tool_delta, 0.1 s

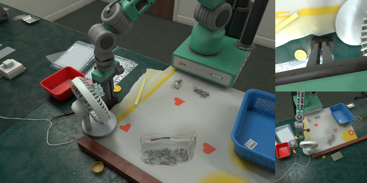R -118 635 652, 0 100 0, -54 0 -84, 9. Camera 681, 0 69 73, 100 1 0

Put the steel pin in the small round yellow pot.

R500500503500500500501
